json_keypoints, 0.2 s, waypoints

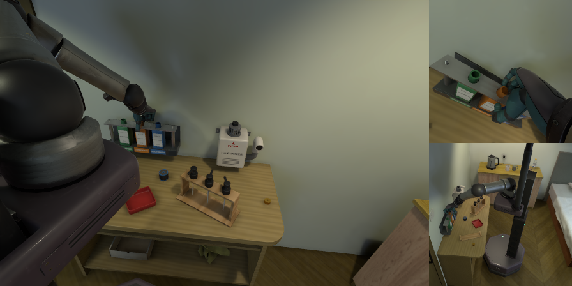R 559 231 177, 4 12 -99, 96 27 7, 30, tips 14 15 108, 17 76 109, 6 45 63, -10 42 56, -22 41 51. Base. Camera -127 -327 676, 79 25 -55, 35 -93 8
{"arm": {"points": [554.2, 215.9, 296.3, 535.0, 224.0, 175.5, 583.2, 237.7, 179.2], "thumb": [14.4, 15.4, 108.1], "index": [16.7, 76.5, 109.4], "middle": [6.4, 44.9, 63.2], "ring": [-9.8, 42.4, 56.4], "little": [-21.8, 41.3, 51.0]}, "base": [0.0, 0.0, 0.000]}

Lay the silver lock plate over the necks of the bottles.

{"arm": {"points": [555.5, 216.3, 296.6, 532.2, 223.8, 175.8, 586.8, 239.2, 179.5], "thumb": [15.4, 12.4, 110.1], "index": [14.7, 84.5, 112.4], "middle": [6.4, 44.1, 70.9], "ring": [-9.8, 40.4, 62.4], "little": [-21.8, 39.3, 56.0]}, "base": [0.4, 0.8, -0.001]}
